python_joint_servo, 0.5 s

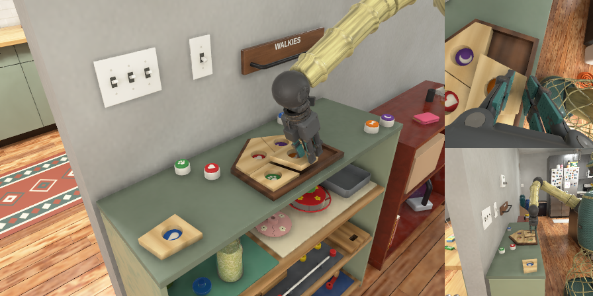R joints 126 27 55 119 -69 -86 -4, 589 -109 72, -5 -41 -91, -99 15 -1, 27. Torso joints 574. Base. Camera 199 622 582, 60 -60 -52, -73 -68 -5
arm.servo_j([2.206, 0.463, 0.968, 2.076, -1.210, -1.507, -0.072])
arm.gripper.move(0.027)
torso.move(0.574)
base.move(0.000, 0.000, 0.000)

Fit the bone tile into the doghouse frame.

arm.servo_j([2.188, 0.454, 0.961, 2.071, -1.226, -1.494, -0.063])
arm.gripper.move(0.019)
